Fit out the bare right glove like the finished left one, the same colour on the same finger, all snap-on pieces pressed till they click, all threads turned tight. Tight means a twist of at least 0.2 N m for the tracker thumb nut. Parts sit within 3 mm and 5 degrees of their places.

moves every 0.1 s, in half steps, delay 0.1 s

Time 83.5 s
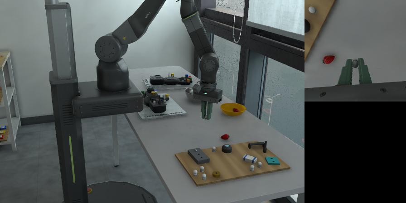C521 R558642567500600499417500556012e531498586

R527488638501492498500
R521486638501492498500
R519488639501492498500
R516488639503492500500
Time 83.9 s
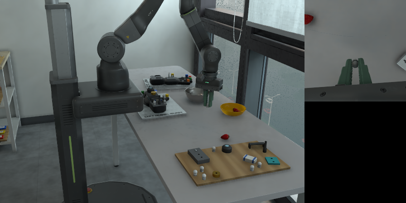C521 R564640596500600499414500551012e530496607

R512490641502492501500
R506490642500492500500
R502492641501490498500
R497492640503490500500
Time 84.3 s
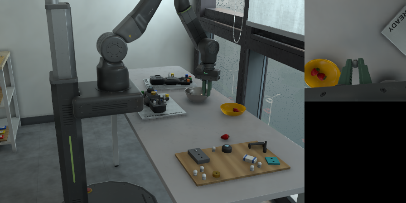C521 R566638626500600499411501546012e526496626

R493494639502492501500
R489494638502492501500
R483494639503490500500
R479496638501490498500
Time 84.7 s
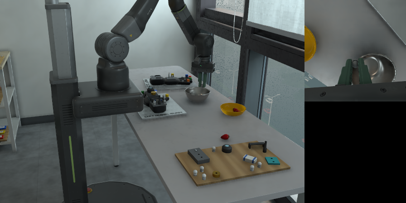C521 R564637660500600500408500539012e518498647

R474496637500492500500
R471496635502492501500
R468498635502492501500
R464500634503492500500
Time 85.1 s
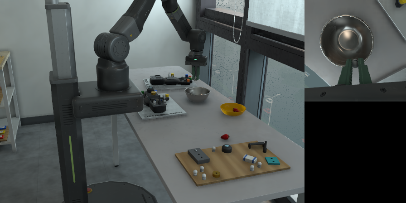C521 R559636685500600499406500533012e512501658

R458500632503492500500
R455500630500492500500
R450504629500492500500
R449506627503494500500
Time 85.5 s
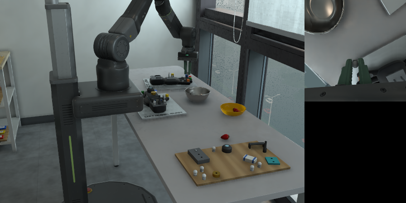C521 R550637714500600499404500528012e504508672

R446508625503494500500
R441510624502494501500
R438516622502494501500
R443522608502494501500
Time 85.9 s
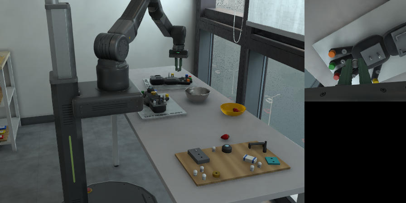C521 R538639741500600499403500524012e496518685

R450528590501494498500
R466530560501496498500
R479528534503496500500
R491518511502498501500
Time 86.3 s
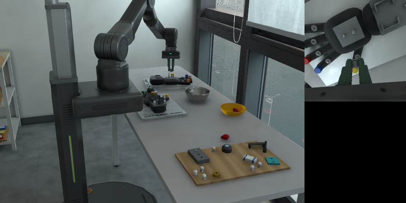C521 R529645759501600499402501520012e489530695

R496508502
R498502499
hold
R500500497
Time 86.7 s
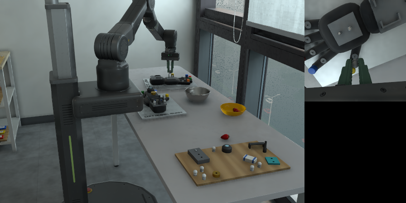C521 R528648760500600500402500519012e489533696

hold
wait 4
R499496494
R498496493
hold
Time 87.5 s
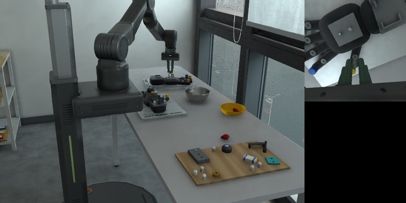C521 R528648759500600500402500519012e489533696

hold
hold
R500510500
R500522500
R498524499
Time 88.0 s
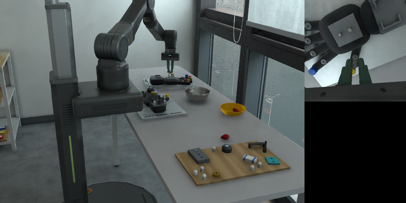C521 R528648759500600500402500519012e489534696

R498516499
R498516499
R500520497
R500524497
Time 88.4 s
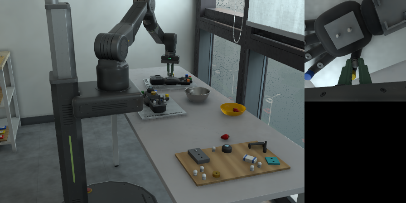C521 R528653759500600500402500519012e490537698

R500530497
R500532497
R500528497
R500512497
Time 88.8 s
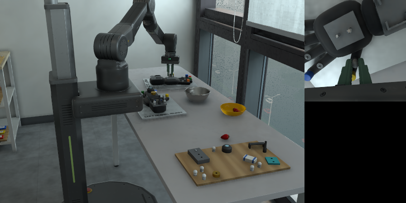C521 R528653759500600500402500519012e490538698

R500498497
R500496497
hold
R498494499
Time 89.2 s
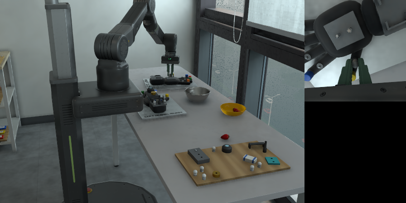C521 R528653759500600500402500519012e490537698

hold
R498494499500500500512
hold
hold
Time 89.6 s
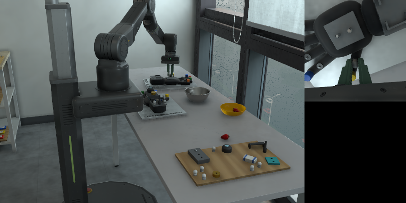C521 R528653759500600500402500519012e490537698

hold
hold
hold
R500496497
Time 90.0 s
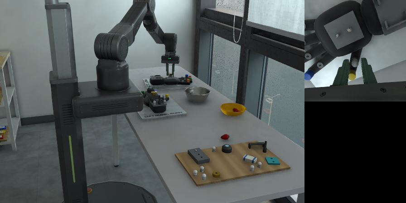C521 R528653759500600500402500519024e490537697

R498472496
R500444490501504498500
R509424459501506498500
R520422422500506500500
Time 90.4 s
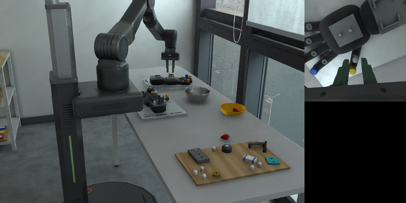C521 R529645758501600500402501521024e489532696

R528436393500506500500
R530456377500508500500
R531470369499508502500
R532478365499508502500
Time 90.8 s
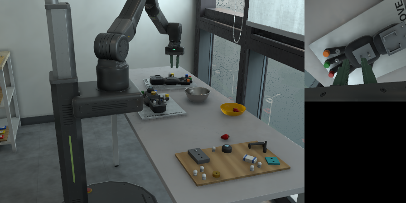C521 R535633735500600501403500526024e492513683

R532484365500508500500
R532488365498508499500
R532492365498510499500
R532494365500510500500
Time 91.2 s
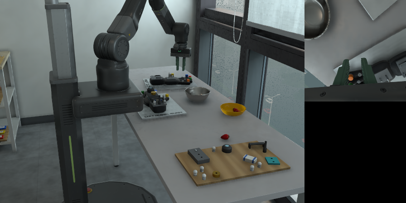C521 R542630707500600500405500532024e497501669

R532496365500510500500
R530498364497510500500
R529500365497510500500
R531502367500510500500
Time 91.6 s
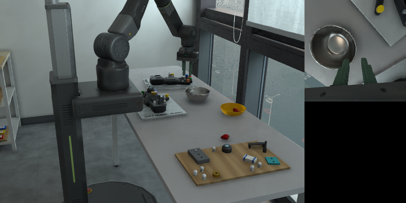C521 R548630678500600500408500539024e504494656

R532504365500512500500
R530504364498512499500
R529504365498510499500
R529506365498510499500
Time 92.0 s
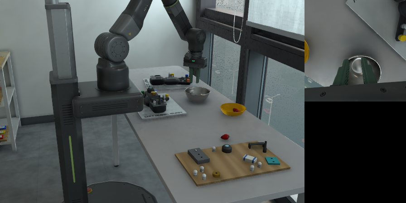C521 R555631650500600500411500546024e512491642

R529506365498512499500
R529508365498512499500
R529508365498510499500
R529510365500510500500
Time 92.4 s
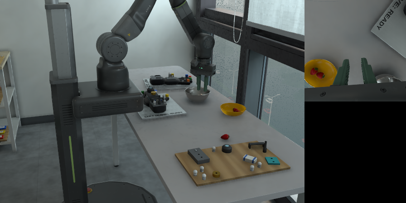C521 R561633621500600500416500554024e520491626

R529510365500512500500
R531512367497512500500
R529512365497510500500
R529514365498510499500
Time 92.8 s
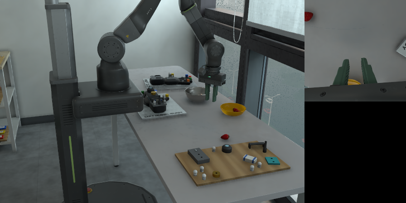C521 R567635593500600501420499560024e527493608

R529512365498510499500
R528514367498510499500
R528514367498510499500
R528516367497510500500
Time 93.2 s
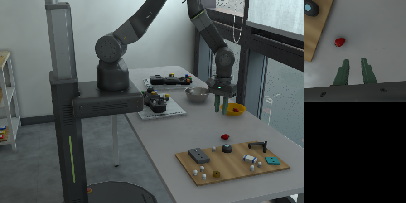C521 R573638564500600501425500566024e532499590

R528516367497510500500
R527516368498510499500
R525518367498508499500
R525518367498508499500
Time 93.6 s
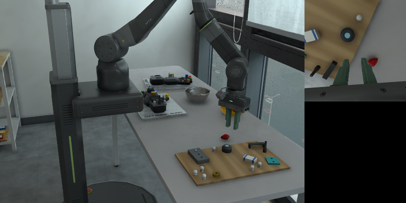C521 R579642535500600500430500571024e536508572

R525520370500508500500
R524520372500508500500
R521522382498506499500
R516522398498506499500
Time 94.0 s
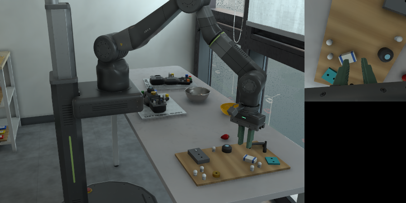C521 R585647507500600501434499575024e538521555

R512520426498506499500
R509516453498506499500
R504510478
R499506494
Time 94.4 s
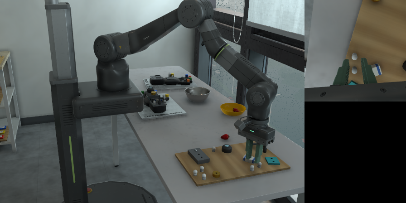C521 R587651493500600500437500578024e539533546

hold
hold
R499498502
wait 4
R498498503
R498498506
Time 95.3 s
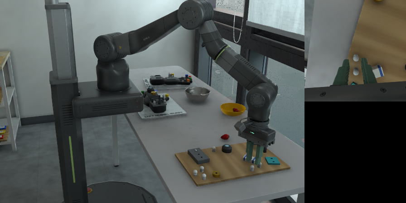C521 R587652492500600500437500578024e539534545

hold
hold
hold
R497514500
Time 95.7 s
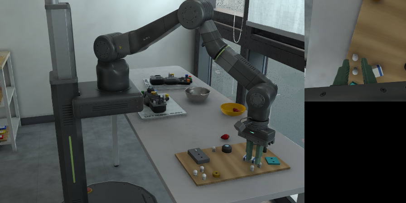C521 R587652493500600500437500578024e539534546

R497530500
R497532500
R499524502
R496516502
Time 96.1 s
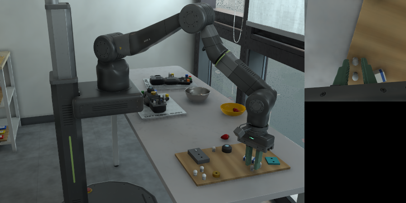C521 R587658493500600500437500578024e540537545

R496508502
R499500502
hold
hold
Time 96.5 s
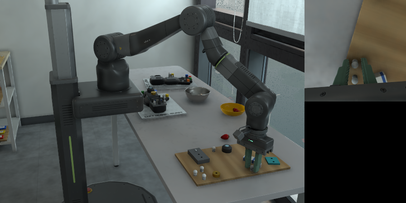C521 R587660493500600500437500578024e540539544

R497498500
R497498500500500500476
hold
hold
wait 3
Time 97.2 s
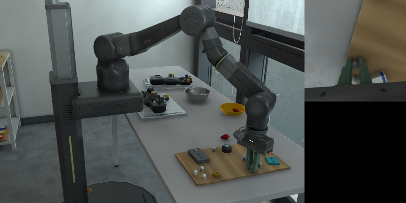C521 R587660493500600500437500578012e541539544

R499492502
R499470502
R497446510
R489444553500502500500
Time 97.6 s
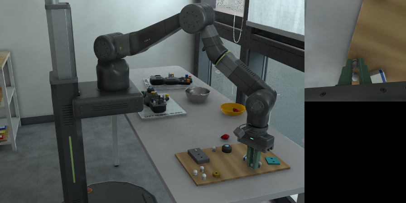C521 R587656493500600500437500578011e540537545

R482456600500504500500
R479468631500504500500
R477478637500504500500
R477484637500506500500
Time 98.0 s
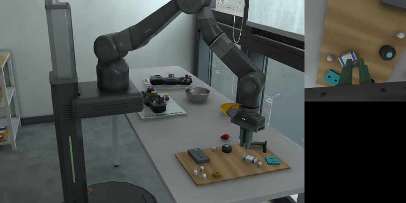C521 R584648515500600500439501579011e538522556

R477486637502506501500
R477486637502506501500
R476488638500508500500
R477490640500508500500
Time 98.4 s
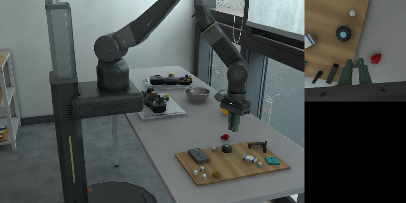C521 R579645547500600499444501583011e538508577

R477490640502506501500
R477490637502508501500
R477492637501508498500
R479492638501508498500
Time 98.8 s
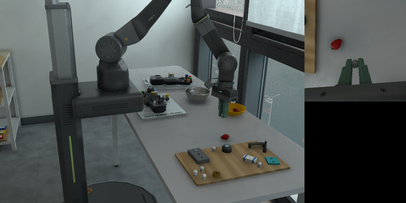C521 R575643573500600499448501585011e537503591

R476494638502508501500
R476494638502508501500
R479494638501508498500
R479494638501510498500
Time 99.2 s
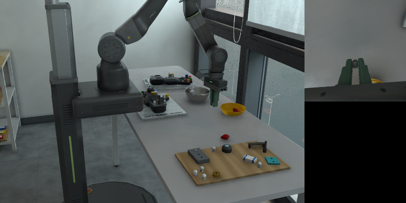C521 R571642602500600499453501588011e534500611

R479494638502510501500
R479496638502510501500
R479496638502508501500
R479496638501508498500
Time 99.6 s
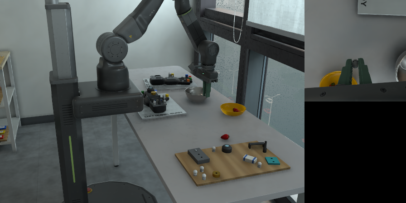C521 R566641632500600499460501592011e528499631

R479496638501510498500
R479498638502510501500
R480498636502508501500
R480498636502508501500
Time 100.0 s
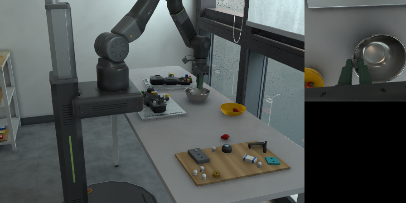C521 R562641661500600499466501594011e520500648

R480498636503508500500
R480500636501508498500
R478500635500508500500
R477500637502508501500
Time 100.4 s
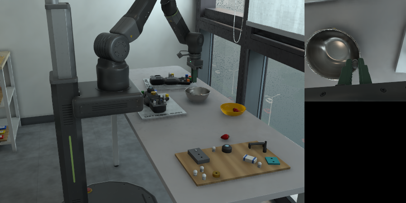C521 R557641691500600499472501596011e513505663

R480502636503508500500
R478502635503508500500
R478504635502508501500
R478506635500506500500
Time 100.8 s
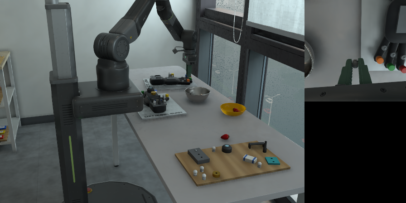C521 R553642721500600499478501597011e506514676

R478508632501506498500
R479510621503506500500
R483512603503506500500
R489516575
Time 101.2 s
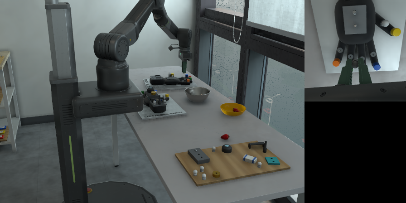C521 R548644750500600499483501598011e501533691

R491516547500504500500
R497512520
R499506504
R500502497503500500500
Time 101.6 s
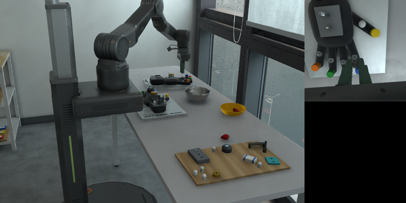C521 R548647757500600499485501599011e500540694

hold
hold
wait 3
R499496494
hold
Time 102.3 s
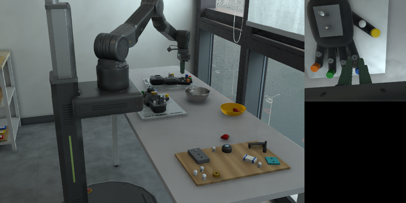C521 R548648757500600500485500599011e500539694

hold
hold
R500512497
R500522497
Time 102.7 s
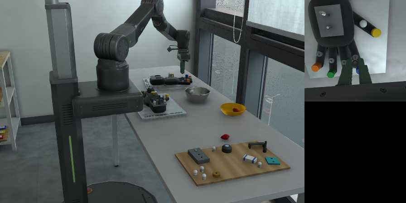C521 R548648757500600500485500599011e500539694

R500524497
R498516499
R498518499
R498522499
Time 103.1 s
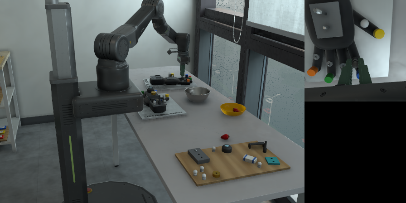C521 R548653757500600500485500599011e501543695

R500524497
R498530496
R498532496
R498528496
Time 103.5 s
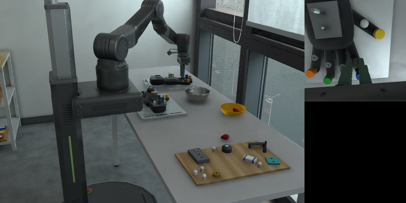C521 R548653757500600500484500599012e501544695

R500512497
R500498497
R500494497
hold
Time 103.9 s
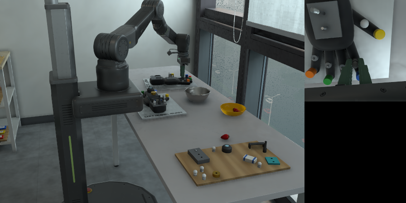C521 R548653757500600500485500599011e501543695

hold
R500494497500500500512
hold
hold
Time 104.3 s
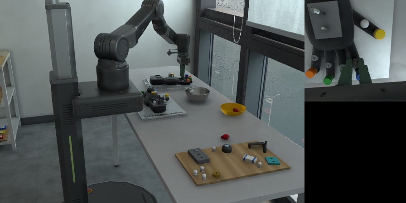C521 R548653757500600500484500599011e501543695

hold
hold
hold
R498486496
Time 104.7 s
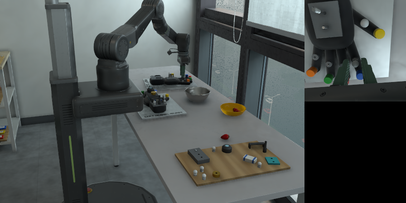C521 R548653757500600500485500599023e501543695

R499458492
R506444464
R517454417500502500500
R525470383
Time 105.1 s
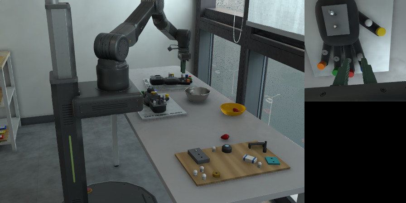C521 R549645752500600500485500599023e500536693

R527480368500502500500
R525486364
R524490362
R521492362498502499500
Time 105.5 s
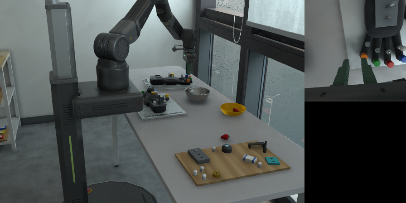C521 R555641720500600500486500599023e507516677

R521494362498504499500
R519494362
R517496361499502502500
R514496361499502502500
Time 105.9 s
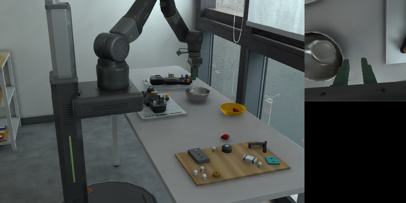C521 R559640695500600500488500599023e511508667

R514498361500504500500
R511498362
R509498362498502499500
R509500362498502499500
